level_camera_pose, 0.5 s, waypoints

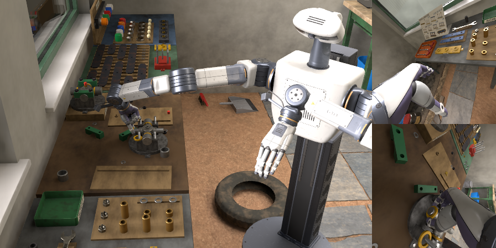R -233 1008 1581, 36 91 -22, -5 26 96, 20, tips 14 23 124, 15 69 125, 6 45 63, -10 43 56, -22 42 51. L 265 783 1042, 0 100 0, 66 0 75, 96, tips 15 12 123, 21 -106 124, 4 -106 125, -13 -107 122, -28 -104 102. Base. Camera 1085, 0 52 85, 100 -1 0
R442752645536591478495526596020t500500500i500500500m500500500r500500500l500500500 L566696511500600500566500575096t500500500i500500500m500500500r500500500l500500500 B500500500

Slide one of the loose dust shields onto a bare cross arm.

R444752645536591478495526596005t501507499i501493499m500499501
